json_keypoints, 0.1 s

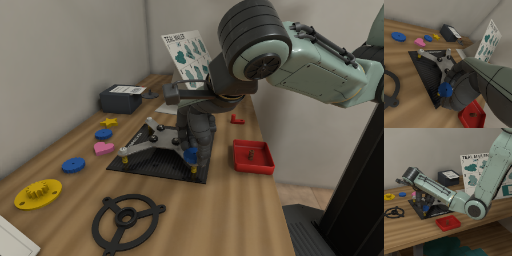R 540 18 63, 0 0 -100, 19 -98 0, 44, tips 15 24 148, 30 87 150, 8 87 150, -13 51 67. Camera 611 375 317, -16 -86 -48, -99 17 2
{"arm": {"points": [539.9, 17.4, 182.8, 533.8, 49.0, 62.9, 545.8, -13.7, 62.8], "thumb": [15.2, 24.0, 148.4], "index": [30.5, 86.6, 149.6], "middle": [7.5, 87.3, 149.8], "ring": [-13.4, 50.7, 67.2]}}

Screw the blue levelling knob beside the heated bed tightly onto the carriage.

{"arm": {"points": [543.5, 16.9, 195.7, 534.3, 54.2, 75.8, 552.5, -20.0, 75.7], "thumb": [18.2, 17.0, 148.4], "index": [30.5, 94.6, 149.6], "middle": [7.6, 94.3, 149.8], "ring": [-13.4, 49.7, 73.2]}}
